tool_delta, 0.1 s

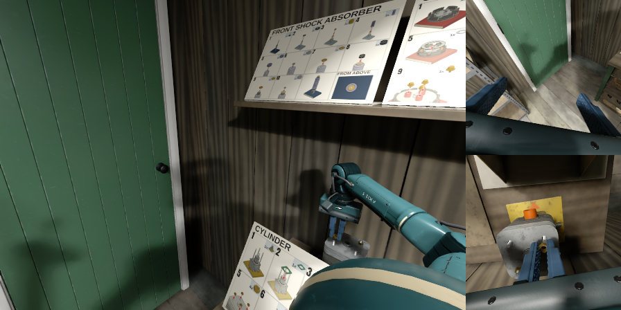R 330 436 562, 1 100 0, -78 1 63, 12. L -468 195 -46, -20 53 83, 91 41 -5, 110. Base. Head -50 17. Camera 694, 0 29 96, 100 0 0

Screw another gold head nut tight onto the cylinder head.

R500503505499500500488 L500500499
